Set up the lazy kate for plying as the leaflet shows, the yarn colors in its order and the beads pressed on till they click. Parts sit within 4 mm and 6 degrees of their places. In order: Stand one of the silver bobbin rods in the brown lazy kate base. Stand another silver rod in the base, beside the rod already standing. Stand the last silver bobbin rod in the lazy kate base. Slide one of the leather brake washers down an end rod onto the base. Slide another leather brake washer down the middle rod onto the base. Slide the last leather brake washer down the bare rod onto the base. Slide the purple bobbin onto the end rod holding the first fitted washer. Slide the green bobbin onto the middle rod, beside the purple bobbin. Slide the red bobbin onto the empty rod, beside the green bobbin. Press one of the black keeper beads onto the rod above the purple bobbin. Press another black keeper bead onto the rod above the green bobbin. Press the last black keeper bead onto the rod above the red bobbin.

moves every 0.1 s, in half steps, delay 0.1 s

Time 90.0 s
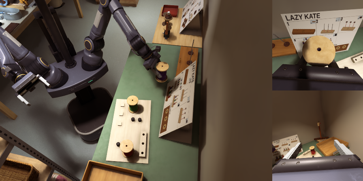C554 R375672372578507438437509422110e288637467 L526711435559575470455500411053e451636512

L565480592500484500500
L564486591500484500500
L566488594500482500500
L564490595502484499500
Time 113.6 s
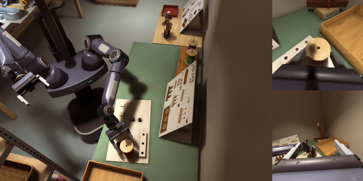C554 R375672372578507438437509423110e288636467 L470753337540573445419500441086e461689444

L509528491
L504514495
L502506499
L500500500
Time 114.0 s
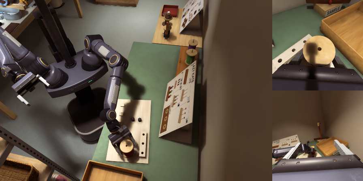C554 R375672372578507438437509422110e288636467 L471759335540573445419500441086e460694442

L501498502500500500460
L499498503500500500460
L499498503500500500460
L501498502500500500460
L501498502500500500460
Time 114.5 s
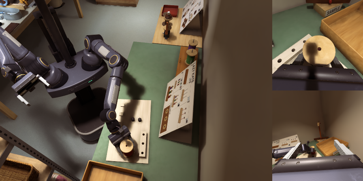C554 R375672372578507438437509422110e288636467 L471759335540573445419500441065e460695442

L499498503500500500460
L499496503500500500490
L500480504500498500490
L506462511500498500490
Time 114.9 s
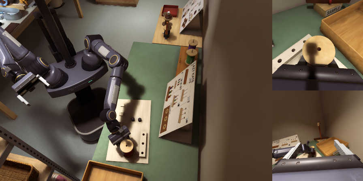C554 R375672372578507438437509422110e288636467 L471759335540573445419500441053e460695442

L523446533500498500500
L543436556498496501500
L556434572498492501500
L561438578500490500500
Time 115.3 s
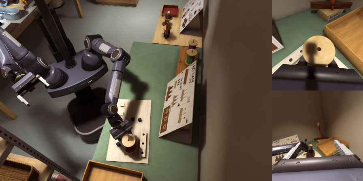C554 R375672372578507438437509422110e288636467 L476749341541573446421500439052e465687448

L563440582502490499500
L561440583500490500500
L561440581500490500500e530458575
L561442581500488500500
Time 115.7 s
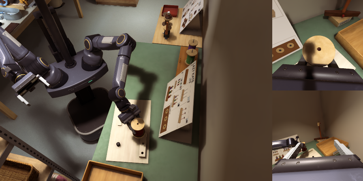C554 R375672372578507438438509422110e288636467 L489736358545573449425500434052e473674464

L564442583500488500500
L563442582500488500500
L562442580500486500500
L561444583500486500500
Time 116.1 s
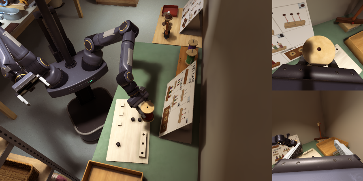C554 R375672372578507438438509422110e288637467 L503724376550573453431500428052e477665480

L562446584502486499500
L564446583500486500500
L564448583500486500500
L563450586500486500500e493478561
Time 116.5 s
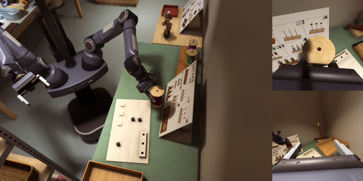C554 R375672372578507438437509422110e288637467 L516713393554573458439500421052e476657495

L563450586500486500500
L562452584500486500500
L563454586500486500500
L567454589500484500500
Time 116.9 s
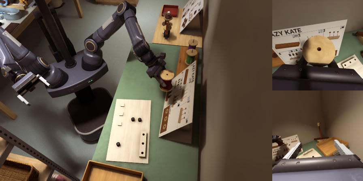C554 R375672372578507438437509422110e288636467 L530702412558573464447500415052e473653507

L566458587502486499500
L564458588502486499500
L565460590500486500500
L565462590499486498500
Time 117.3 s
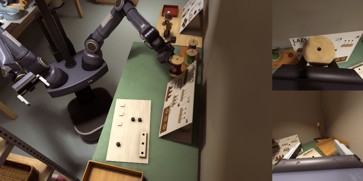C554 R375672372578507438437509422110e288636467 L545693431561573471457500410052e470650516

L565468590499486498500
L566474591500488500500e506512524
L568488595500488500500
L569504592500488500500
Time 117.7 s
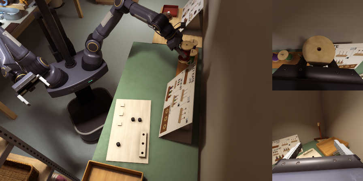C554 R375672372578507438437509422110e288637467 L559687450564573476466500406052e469650522

L561526583501490497500
L556550577501490497500
L542574559500490500500
L528588542500492500500
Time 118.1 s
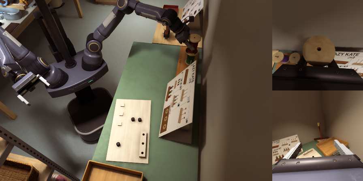C554 R375672372578507438437509422110e288637467 L573693468566573482473500404052e472655526

L515588524500494500500
L505574513500496500500
L497550504500496500500
L496532502
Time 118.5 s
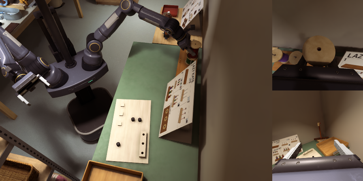C554 R376672372578507438437509422110e288637467 L578711475566573485478500402052e476659529

L497512499
hold
hold
hold
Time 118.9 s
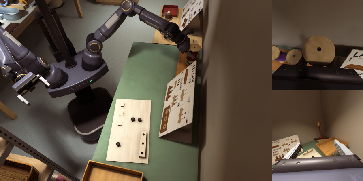C554 R375672372578507438437509422110e288637467 L578716475566573486479500402052e477660529

hold
hold
L496496500
hold
L496496500
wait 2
L498502501
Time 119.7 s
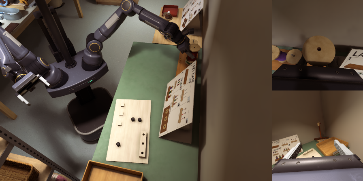C554 R375672372578507438437509422110e288637467 L578716475566573486479500402052e476660529

L498510501
L498516501
L498518501
L498512501
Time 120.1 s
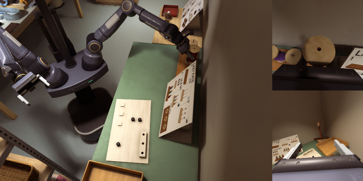C554 R375672372578507438437509422110e288637467 L578719475566573486479500402052e477661529

hold
L496496500
L496496500
L496500500
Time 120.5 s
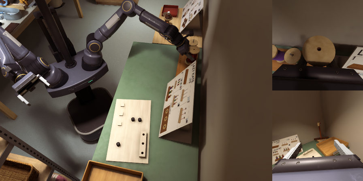C554 R375672372578507438437509422110e288637467 L578720475566573486479500402052e477661528

L498520501
L498544501
L498574501499500498500
L498592501
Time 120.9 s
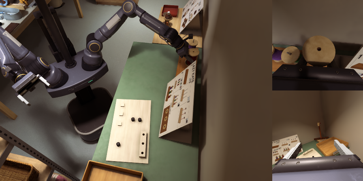C554 R375672372578507438437509422110e288637467 L578727475567573486479500402052e478663528

L497592499e525536495
L496584500
L497560504
L496536502
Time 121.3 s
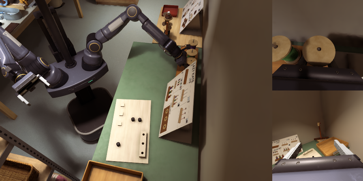C554 R376672372578507438437509422110e288637467 L578747475567573486479500402052e483669527

L496518500
L497504499500500500534
L498498501
hold
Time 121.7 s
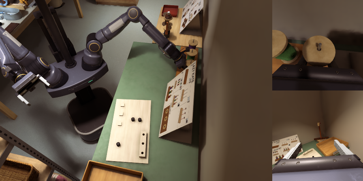C554 R375672372578507438437509422110e288637467 L578751475567573486479500402052e484672527

hold
hold
hold
hold
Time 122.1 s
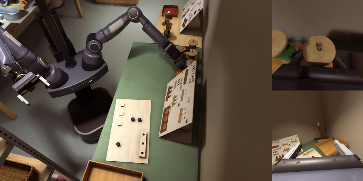C554 R375672372578507438437509422110e288637467 L578751475567573486479500402086e484672527

hold
L485484501
L468468504500502500500
L446446505500504500500
L426436502500506500500
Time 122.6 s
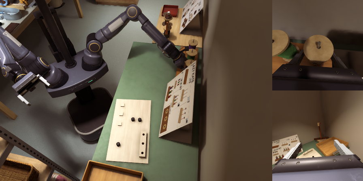C554 R376672372578507438437509422110e288637467 L575748475567573485479500402086e482668527

L414438488500506500500
L407448476501508502500
L401460461501510502500
L401472452501510502460
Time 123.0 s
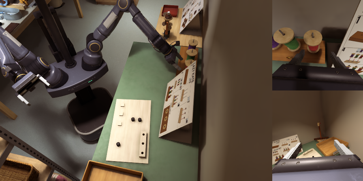C554 R375672372578507438437509423110e288637467 L560737473566573483475500403086e470653529

L404484441501510502460e466468489
L407494435501512502460e481480490
L411502430501512502500e492490486
L414508426500512500464e503498480
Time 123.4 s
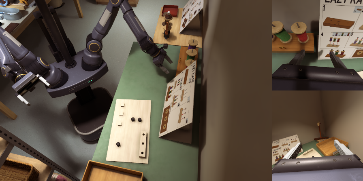C554 R375672372578507438437509423110e288637467 L540732462564574478468501405085e462645527

L417514425498512501500e514506476
L419518424499514503500e526514472
L420522421501514502500e535522465
L425524422500512500500e539528458
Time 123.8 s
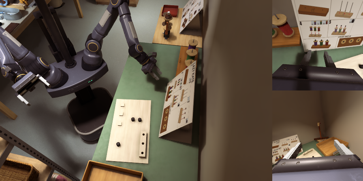C554 R375672372578507438437509422110e288637467 L519735444561574472457500409042e465646522

L425528418500512500500e542534447
L426528420501512502500e541538441
L426528420501514502500
L427526421500512500500
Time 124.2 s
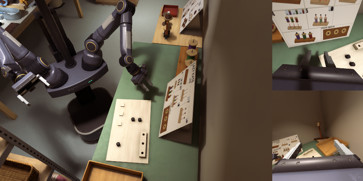C554 R375672372578507438437509423110e288637467 L503741426558575467449501414042e474653510

L427526421498510501500
L427526421498510501500
L425528422501510502500
L428530423500510500500e505548413
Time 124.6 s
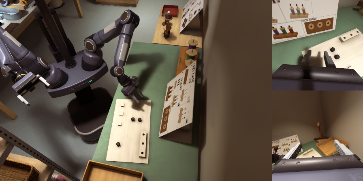C554 R375672372578507438437509423110e288637467 L488747408554575462442500418042e479662493

L439532431500508500500e501550419
L454534441500506500500
L472530458
L488524475498502501500
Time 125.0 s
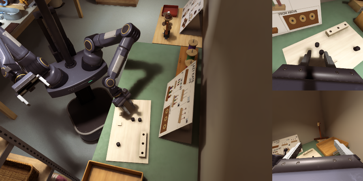C554 R375672372578507438437509423110e288637467 L475754393552575460438501422042e479671476

L498512492
L500504500
hold
hold
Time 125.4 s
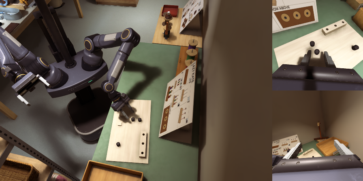C554 R375672372578507438437509422110e288637467 L474758389551575459437500422042e478675472

hold
hold
L501498502
hold
hold
L499500503
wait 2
L509518495
L517538489
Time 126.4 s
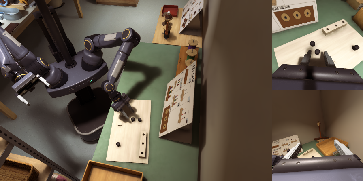C554 R375672372578507438437509422110e288637467 L474758389551575459437500422042e479675472

L518544488
L515536490
L508522493
L504510498
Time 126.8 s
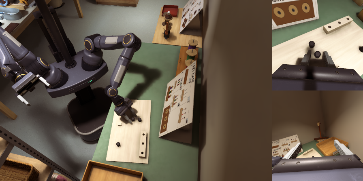C554 R375672372578507438437509422110e288637467 L478767387551575459437500422042e480681469

hold
hold
L499498503500502500460
L499498503500502500460
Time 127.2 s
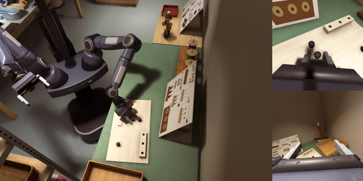C554 R375672372578507438437509422110e288637467 L478768386551575459437500422042e480682469

L499498503500500500460
hold
L498498501500500500466
hold
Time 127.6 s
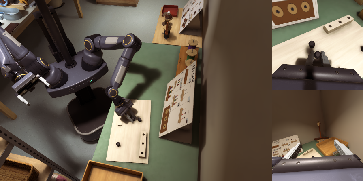C554 R375672372578507438437509422110e288637467 L478768387551575458437500423021e480682469

L500496500
L501482502
L505464509500498500500
L520448528500496500500
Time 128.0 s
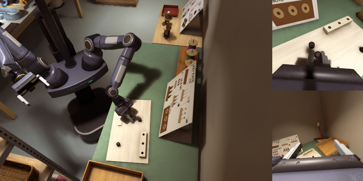C554 R375672372578507438437509422110e288637467 L478765387551576458437500423021e480681469

L538440548500494500500
L553446567500492500500e510454577
L561456578500492500500
L566466582500490500500
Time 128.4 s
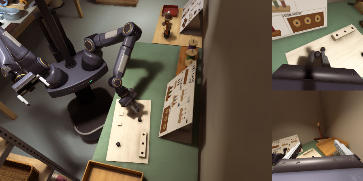C554 R375672372578507438438509422110e288637467 L485755396552575461440500420021e481671481

L569472583500490500500
L569476583500488500500
L567476584500488500500e489466575
L568476586502488499500e483468573
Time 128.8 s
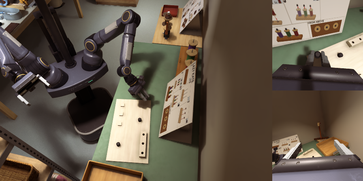C554 R375672372578507438437509422110e288637467 L502748416555575465447500415021e480662499

L572476588502486499500
L567478584500486500500
L568476586500486500500
L568478586500486500500
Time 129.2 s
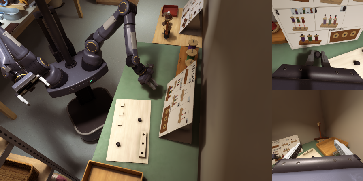C554 R375672372578507438437509422110e288637467 L517744434559576471456500410021e475655513

L569476588499486498500
L568476586499486498500e474480540
L569476588500484500500e476486536
L568478586500484500500
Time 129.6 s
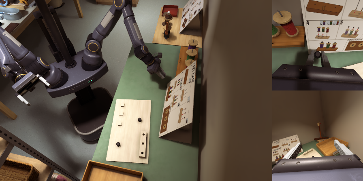C554 R375672372578507438437509422110e288637467 L531739453562575477465500406021e468649523

L568478586502486499500
L567476584502486499500
L565476585500486500500
L566476587500486500500
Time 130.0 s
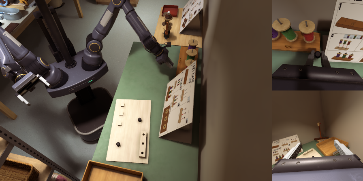C554 R375672372578507438437509422110e288637467 L546734471564576484476500403021e464647528

L568476586499486498500
L568476586499486498500e510518531
L569476588502488499500
L569476588502488499500
